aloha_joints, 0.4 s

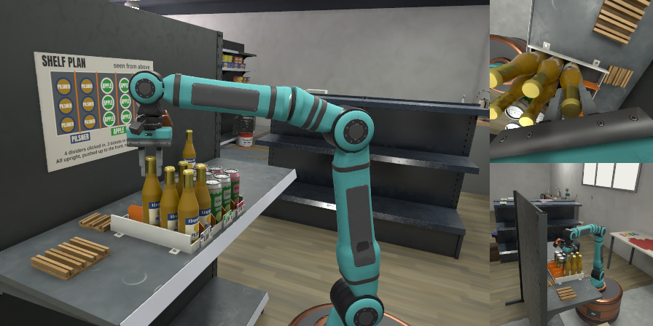R joints -28 6 79 0 95 89, 636 305 192, 0 0 -100, 88 48 0, 29. Base. Camera 98 1011 460, 34 -90 -26, -93 -36 4
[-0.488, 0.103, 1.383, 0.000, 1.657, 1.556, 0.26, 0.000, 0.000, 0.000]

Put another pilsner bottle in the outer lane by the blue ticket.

[-0.489, 0.098, 1.428, -0.001, 1.620, 1.557, 0.17, 0.000, 0.000, 0.000]
